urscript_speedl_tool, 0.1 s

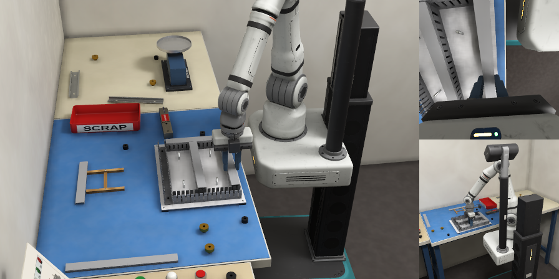R 69 1063 1390, 0 100 0, 99 0 14, 24. Base. Camera 1959, 0 57 82, 100 0 0

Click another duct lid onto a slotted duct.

speedl(in_tool([0.000, 0.000, 0.000, 0.00, 0.00, 0.00]), a=5)
rq_move(165)
set_base([0.000, 0.000, 0.00])
